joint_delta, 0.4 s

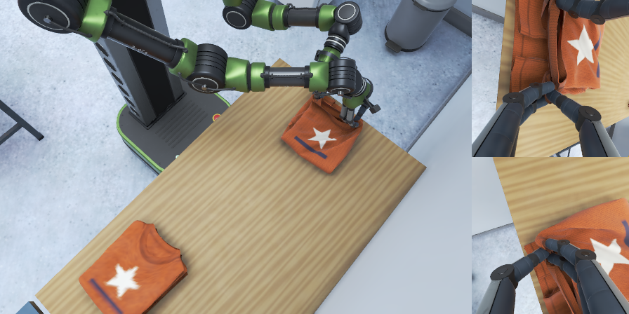R joints -37 47 52 15 -59 129, 683 212 65, 31 -9 -95, -22 -98 2, 0, tips 0 -10 143, 12 1 147, -12 2 145. L joints 21 10 101 75 -104 97, 544 212 64, 24 -48 -85, 6 -86 50, 0, tips 0 3 145, 12 -3 147, -12 -8 146. Torso joints 529. Base. Camera 748 -410 1102, -23 26 -94, 74 67 1

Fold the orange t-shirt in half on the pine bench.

R478524426463564529500t500529481i500473483m500477486 L532507451526484471500t500468477i500526484m500524487 B500500500
